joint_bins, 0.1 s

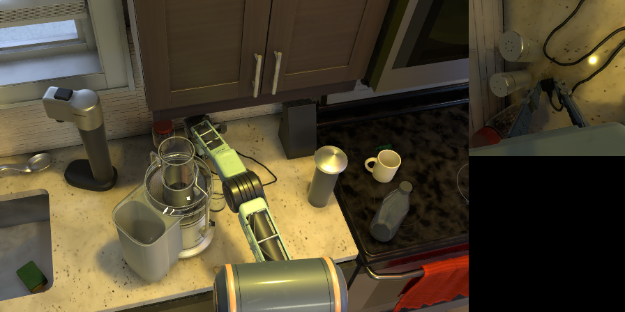R joints -11 68 -2 44 -10 52 -94, 791 80 30, 31 -13 -94, -91 -34 -25, 32. Torso joints 430. Base. Camera -335 323 1553, 57 -18 -80, -25 -97 5

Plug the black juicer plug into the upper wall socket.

132 115 131 152 124 116 111 48 128 128 128 128
